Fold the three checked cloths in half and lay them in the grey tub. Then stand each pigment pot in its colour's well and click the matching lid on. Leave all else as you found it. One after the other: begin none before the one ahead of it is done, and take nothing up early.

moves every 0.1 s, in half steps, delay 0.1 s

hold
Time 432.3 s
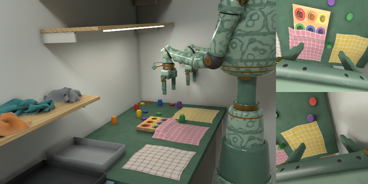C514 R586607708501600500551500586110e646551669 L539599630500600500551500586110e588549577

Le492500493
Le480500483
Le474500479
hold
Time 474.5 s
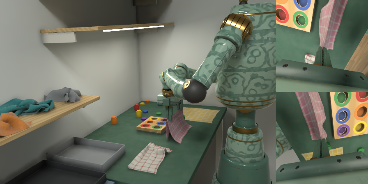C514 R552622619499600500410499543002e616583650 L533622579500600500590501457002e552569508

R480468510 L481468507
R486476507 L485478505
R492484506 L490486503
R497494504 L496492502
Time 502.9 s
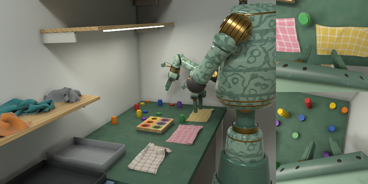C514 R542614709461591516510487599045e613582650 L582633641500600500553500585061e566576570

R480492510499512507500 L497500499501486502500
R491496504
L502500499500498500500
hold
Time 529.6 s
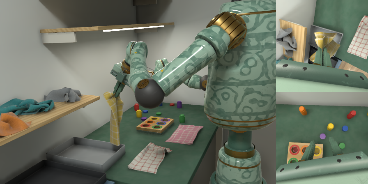C514 R509612651458588520521488597045e587582597 L472576534452585523576553463003e506555453

B500520500
B500511500
hold
hold
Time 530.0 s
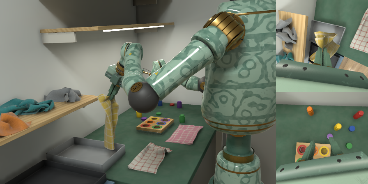C514 R504612641458588520521488597045e583582589 L467576524452585523576553463003e502555445

hold
hold
hold
hold
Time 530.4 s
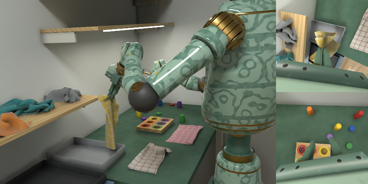C514 R504612641458588520521488597045e583582589 L467576525452585523576553463003e502555445

hold
hold
hold
hold
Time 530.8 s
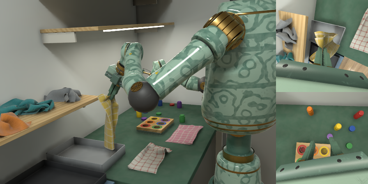C514 R504612641458588520521488597045e583582589 L467576525452585523576553463003e502555445

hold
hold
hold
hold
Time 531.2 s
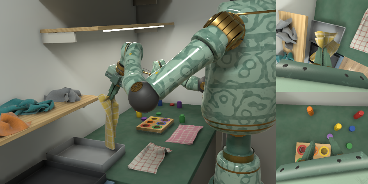C514 R504612641458588520521488597045e583582589 L467576525452585523576553463003e502555445

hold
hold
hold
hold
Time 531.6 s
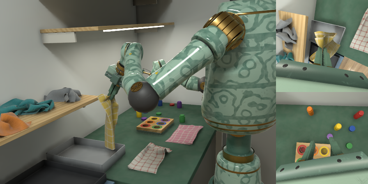C514 R504612641458588520521488597045e583582589 L467576525452585523576553463003e502555445

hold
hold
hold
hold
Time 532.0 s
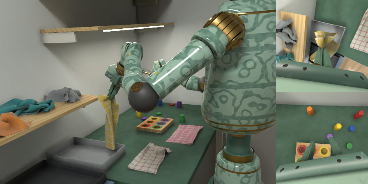C514 R504612641458588520521488597045e583582589 L467576525452585523576553463003e502555445

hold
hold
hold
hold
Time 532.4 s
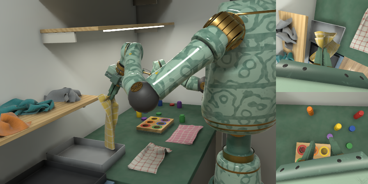C514 R504612641458588520521488597045e583582589 L467576525452585523576553463003e502555445

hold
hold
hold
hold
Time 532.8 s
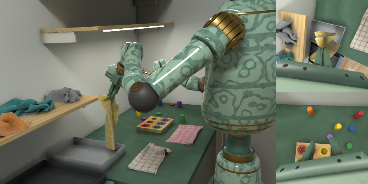C514 R504612641458588520521488597045e583582589 L467576525452585523576553463003e502555445

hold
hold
R500498500
Re498512505 L500498500e492506502
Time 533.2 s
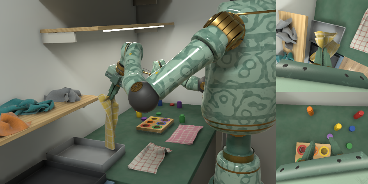C514 R504612641458588520521488597045e583582589 L467576525452585523576553463003e502555445

R502498499e497520508 Le488510504
Re498524510 L500498500e487512505
R500496500e496524511 Le487512505
Re496528513 L502496499e483514506
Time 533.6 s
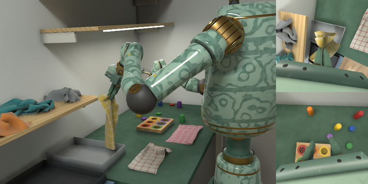C514 R504612641458588520521488597045e583586591 L467576525452585523576553463003e500557446

Re495532516 Le480514505
Re494534519 Le479514506
Re493536521 Le478512505
Re494536523 Le476510505
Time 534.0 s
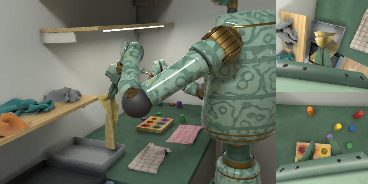C514 R504612641458588520521488597045e582593594 L467575525452585523576553463003e496560447

R502498499e493536526 Le476510505
Re494534528 Le476508505
R502500499e492534529 Le478506505
Re491532531 Le478504505
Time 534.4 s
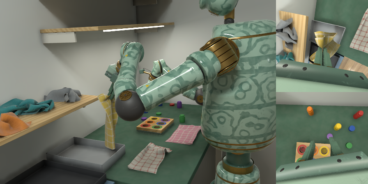C514 R504612641458588520522488597045e581601599 L467575525452585523576553463003e491563448

Re492530533 Le478504505
R500500500e491530536 L499500498e479504504
Re492528538 Le479502504
R500500500e493522535 L500500500e481500503
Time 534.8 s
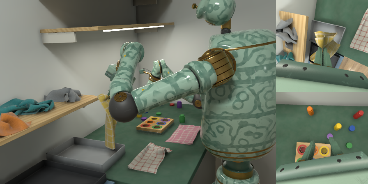C514 R504612641458588520522488597045e579608606 L467575525452585523576553463003e486564449

R502500499e494518528 Le486500503
R502500499e496514522 Le490502503
R502502499e498510519 L502502499e492502502
Re497506513 Le494502501
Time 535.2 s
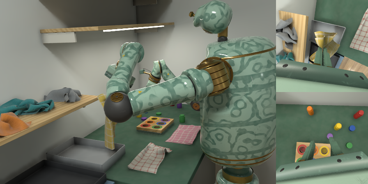C514 R504612641458588520522488597045e578612613 L467575525452585523576553463003e483564450

hold
hold
hold
hold
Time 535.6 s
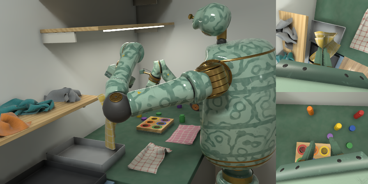C514 R504612641457588520522488597045e577613615 L467576525452585523576553463003e482564450

hold
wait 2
L497504499
L490510498
L483516497
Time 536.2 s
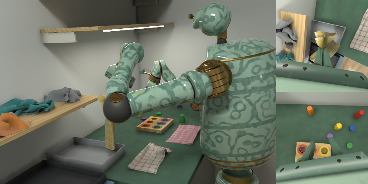C514 R504612641458588520521488597045e577613614 L467576525452585523576553463003e482564450

L476524496
L474530497500498500500
L477532498
L482534500502500504500e513546503
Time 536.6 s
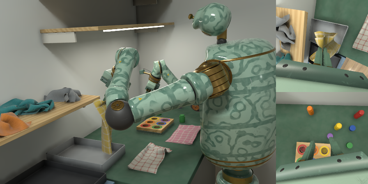C514 R504612641458588520521488597045e577613614 L462581524452585523577553464003e484571449

L485538501503500505500e517554503
L486540503501500506500e519550502
L488538504502500508500e521546501
L489538505504500509500
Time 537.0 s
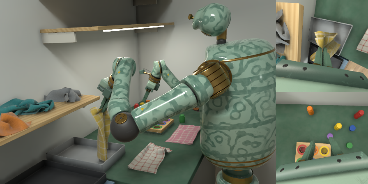C514 R504612641458588520521488597045e577613615 L458590524450584524576555464003e487581449

L487538509504500509500
L482536509503502510500
L480534510505500511500
L480534510506500513500
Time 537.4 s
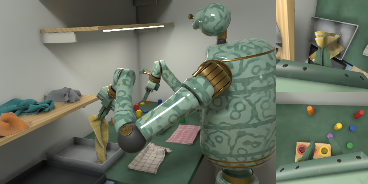C514 R504612641458588520521488597045e577613615 L454598526445580526572560465003e492590449

L480534510506500513500
L479534511505500511500
L477534512505500511500
L477532512505502511500
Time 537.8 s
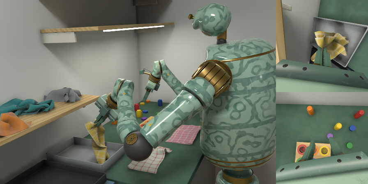C514 R504612641458588520521488597045e577613615 L449606528439574529567567468003e496596449

L477532512504502509500
L475530513504500509500
L475530513504500509500
L475530513504500507500
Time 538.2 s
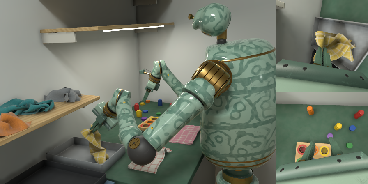C514 R504612641458588520522488597045e577613615 L444613531435570531563572470003e499599448

L473530513
L473530513502500504500
L473528513
L475526513502500504500
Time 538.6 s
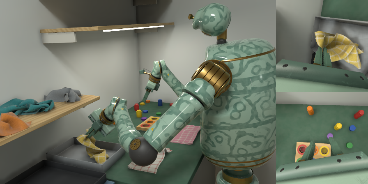C514 R504612641458588520522488597045e577613615 L438620534432566532560575471003e500601450

L475524513
L482518509
L489510505501500502500
L496504502
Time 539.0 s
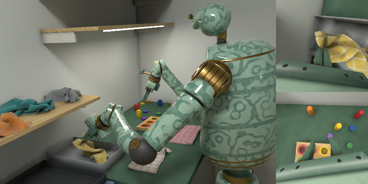C514 R504612641458588520522488597045e577613615 L432626536431565533559576472003e499602454

hold
hold
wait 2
L499498498
hold
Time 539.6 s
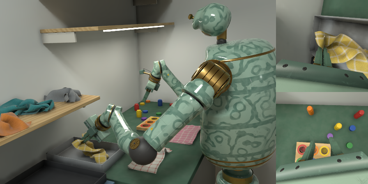C514 R504612641458588520521488597045e577613615 L432627537431564533558577472002e500602454

hold
hold
L507492496
L514484493499500498500
L523474488498500496500
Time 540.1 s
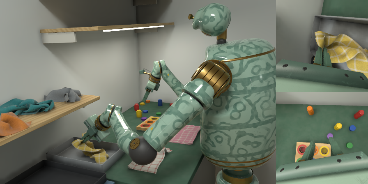C514 R504612641458588520521488597045e577613615 L432626536431564533558577472002e500602453

L530464485497500495500
L536458482496500493500
L539454480496500493500
L540454482496502491500
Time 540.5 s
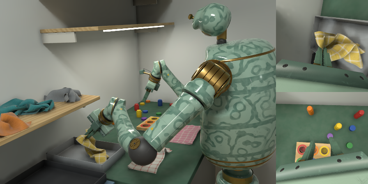C514 R504612641458588520521488597045e577613615 L437620534433567532560574471002e499601450

L538454483492504488500
L537454484489504488500
L538454483487504487500
L538454481487506487500
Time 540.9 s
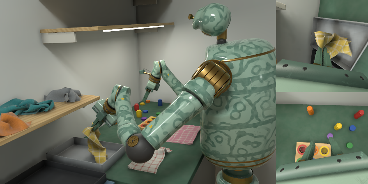C514 R504612641458588520521488597045e577613615 L446610530438573530565569467002e497597449

L536450482488506486500
L534448483488506486500
L531448487487508487500
L529448487487510487500
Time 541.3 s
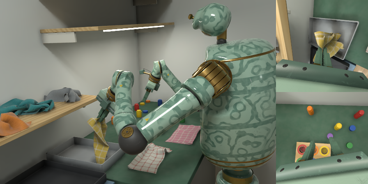C514 R504612641458588520521488597045e577613615 L454600526447581526569559458002e491589449

L529448486487510487500
L530448485488508486500
L534452483488508486500
L539466480487512488500
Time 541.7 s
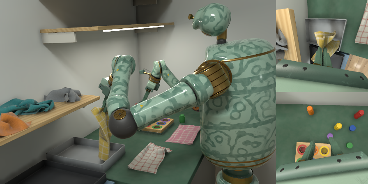C514 R504612641458588520522488597045e577613615 L461587522457588520571547447002e485574449

L545480478487514488500
L551492477487516487500
L553498476488516486500
L541502479491512491500
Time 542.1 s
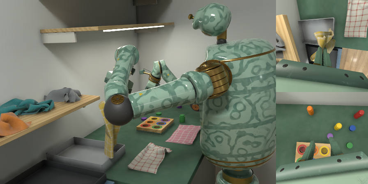C514 R504612641458588520521488597045e577613615 L471582518466593516568536436002e484564445

L525502487495506494500
L513500494
L504500498499502498500
hold
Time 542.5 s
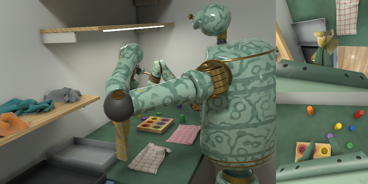C514 R504612641458588520521488597045e577613615 L477583515472595514566530431002e484561442

hold
hold
hold
hold
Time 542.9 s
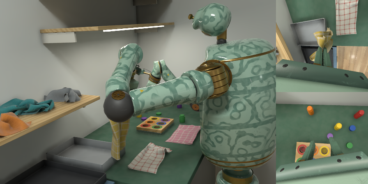C514 R504612641458588520521488597045e577613615 L477583515472595514566529431002e484561442

L502498499
hold
hold
hold
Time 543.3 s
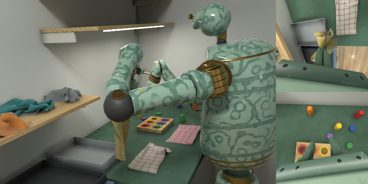C514 R504612641458588520522488597045e577613615 L477583515472595514566529431002e484561442

hold
hold
hold
hold
